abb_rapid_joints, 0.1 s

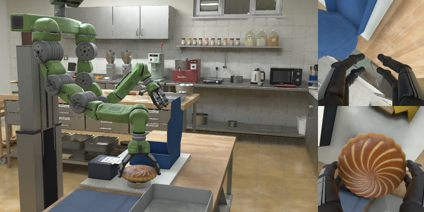R joints 15 25 29 38 36 -112 -5, 598 -337 62, 0 -1 -100, 90 44 -1, 126, tips 18 -80 142, 18 84 139, -18 84 139, -18 -80 142. L joints 15 -4 29 114 65 -131 -14, 539 248 263, 59 -13 -80, -42 80 -44, 29, tips 18 23 147, 18 -22 147, -18 -22 147, -18 22 147. Torso joints 841. Base. Camera 1079 -1699 591, -27 95 -16, 96 28 1
T_ROB_R: MoveAbsJ [14.9,24.8,28.6,38.2,36.0,-111.6,-4.6], vmax, fine, tool0;
T_ROB_R: g_MoveTo 126.1;
T_ROB_R: Set_thumb [18.3,-79.6,142.2];
T_ROB_R: Set_index [18.4,84.4,139.3];
T_ROB_R: Set_middle [-18.4,84.4,139.3];
T_ROB_R: Set_ring [-18.4,-80.3,142.5];
T_ROB_L: MoveAbsJ [15.4,-4.3,28.6,114.0,64.8,-131.1,-14.4], vmax, fine, tool0;
T_ROB_L: g_MoveTo 29.0;
T_ROB_L: Set_thumb [18.4,22.6,146.9];
T_ROB_L: Set_index [18.4,-22.4,146.9];
T_ROB_L: Set_middle [-18.4,-22.4,146.9];
T_ROB_L: Set_ring [-18.4,22.5,146.9];
Set_torso [841.1];
Set_base [0.0,0.0,0.0];

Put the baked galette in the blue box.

T_ROB_R: MoveAbsJ [14.2,22.2,34.3,40.9,40.7,-120.3,-1.0], vmax, fine, tool0;
T_ROB_R: Set_thumb [18.5,-73.5,144.7];
T_ROB_R: Set_index [18.4,71.2,145.1];
T_ROB_R: Set_middle [-18.4,71.2,145.1];
T_ROB_R: Set_ring [-18.4,-64.5,148.2];
T_ROB_L: MoveAbsJ [15.5,-4.4,28.6,114.1,64.9,-131.1,-14.4], vmax, fine, tool0;
T_ROB_L: g_MoveTo 29.6;
T_ROB_L: Set_thumb [18.4,23.1,147.3];
T_ROB_L: Set_index [18.4,-22.8,147.0];
T_ROB_L: Set_middle [-18.4,-22.8,147.0];
T_ROB_L: Set_ring [-18.4,22.8,147.0];
Set_base [-0.1,-0.2,0.0];
